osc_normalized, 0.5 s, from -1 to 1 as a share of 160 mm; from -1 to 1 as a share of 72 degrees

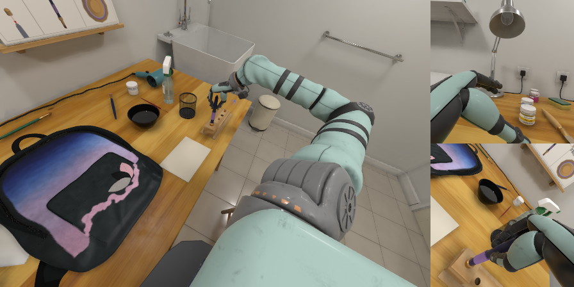R 389 -522 159, -1 0 -100, 98 20 -1, 5, tips 12 31 104, 21 47 105, 5 49 105. L 341 449 119, 74 -52 -43, -67 -62 -41, 81, tips 13 10 103, 18 -89 104, 3 -89 105. Base. Head -55 43. Camera 148 -68 534, 26 -60 -76, -80 -57 18

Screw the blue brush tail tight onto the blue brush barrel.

[0.000, 0.008, -0.008, -0.004, 0.003, -0.766, 1.00, -0.002, -0.022, 0.006, -0.001, 0.014, 0.000, 0.003, 0.008, 0.002, 0.000, 0.002, -0.001, 0.000, 0.000, 0.000, -1.00, 0.000, 0.000, 0.000, 0.000, 0.000, 0.000, 0.000, 0.000, 0.000, 0.000, 0.000, 0.000, 0.000, 0.000]
